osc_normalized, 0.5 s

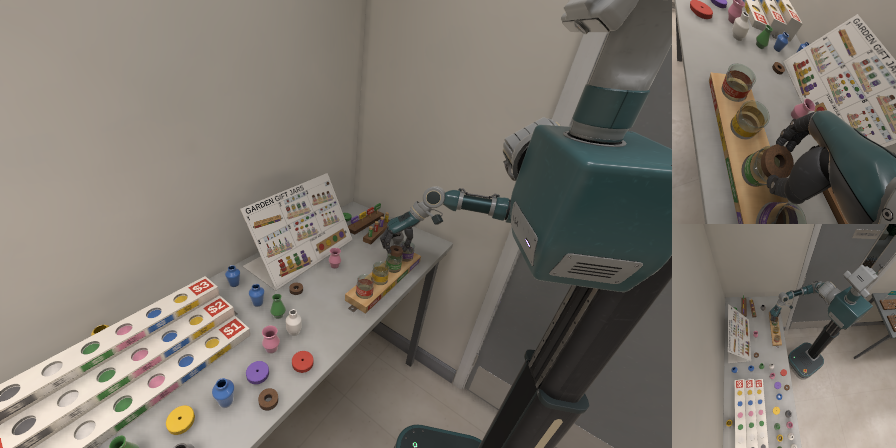R 297 -392 118, 0 1 -100, 97 25 0, 40, tips 15 19 124, 24 73 126, 6 74 125, -10 42 56, -22 42 51. Base. Camera 349 553 780, 15 -84 -53, -98 -19 3

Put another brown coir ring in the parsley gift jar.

[0.007, -0.005, -0.072, 0.028, -0.004, 0.001, 0.48, 0.000, 0.000, 0.000, 0.000, 0.000, 0.000, 0.000, 0.000, 0.000, 0.000, 0.000, 0.000, 0.000, 0.000, 0.000, 0.000, 0.000, 0.000]
